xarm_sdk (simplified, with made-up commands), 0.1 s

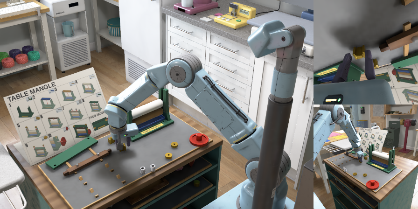R 612 214 43, 13 -4 -99, 29 96 0, 35. Base. Camera -482 853 1005, 68 -52 -52, -61 -79 -2
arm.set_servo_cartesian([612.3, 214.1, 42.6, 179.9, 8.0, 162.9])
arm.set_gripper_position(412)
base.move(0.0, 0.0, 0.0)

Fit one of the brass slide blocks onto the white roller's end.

arm.set_servo_cartesian([612.3, 214.0, 43.1, 179.8, 8.0, 162.9])
arm.set_gripper_position(13)
